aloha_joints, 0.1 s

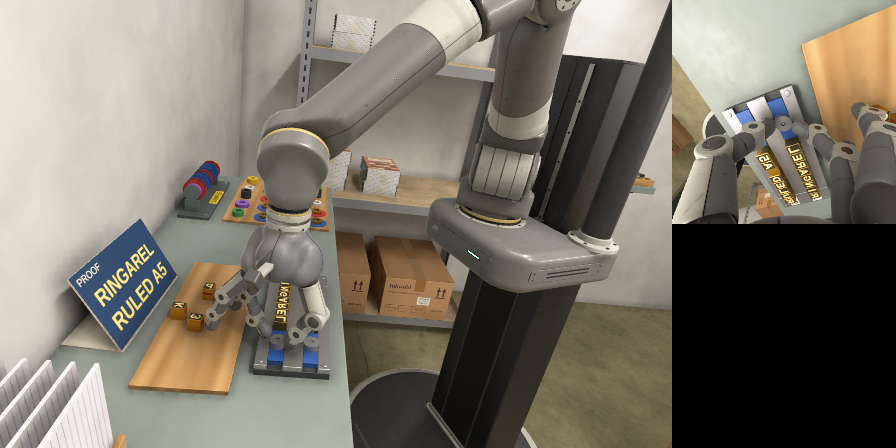R joints -45 33 -37 110 13 53 24, 555 133 49, 0 0 -100, 71 -70 1, 21, tips 0 -24 174, 30 96 175, 0 21 177, -30 96 175. Torso joints 683. Base. Camera 726 636 463, -40 -83 -39, -91 38 13
[-0.781, 0.582, -0.639, 1.912, 0.222, 0.930, 0.416, 0.14, 0.000, -0.024, 0.174, 0.030, 0.096, 0.175, 0.000, 0.021, 0.177, -0.030, 0.096, 0.175, 0.683, 0.000, 0.000, 0.000]

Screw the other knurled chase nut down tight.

[-0.788, 0.554, -0.647, 1.908, 0.186, 0.960, 0.402, 0.29, 0.000, -0.039, 0.175, 0.030, 0.111, 0.167, 0.000, 0.036, 0.178, -0.030, 0.111, 0.167, 0.683, 0.000, 0.000, 0.000]
